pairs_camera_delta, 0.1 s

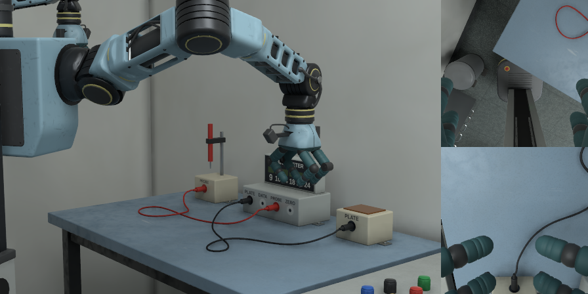R 160 83 1489, 0 99 15, -62 -12 78, 32, tips 19 -24 109, 19 24 109, -19 24 109, -19 -24 109. L -376 -172 1828, 0 99 14, 93 5 -36, 112, tips 19 66 131, 19 -66 131, -19 -66 131, -19 66 131. Base. Camera 435, 0 -99 -14

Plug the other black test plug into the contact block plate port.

done
